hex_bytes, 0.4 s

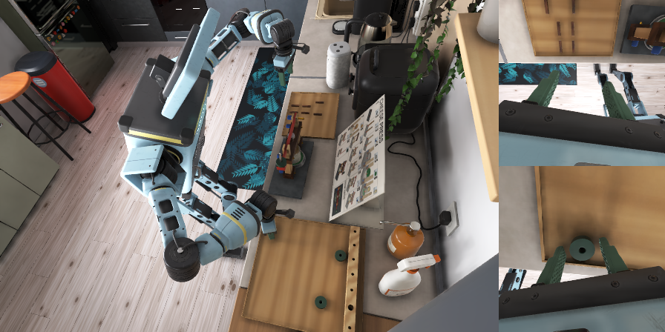R -109 1105 481, 0 100 -1, 13 -1 -99, 54. L 9 873 1057, 0 100 0, -45 0 -90, 70. Base. Camera 2028, -14 81 57, 99 17 0

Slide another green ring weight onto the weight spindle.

7FE7FF805800800800DEC8008008008008008005D9800800800
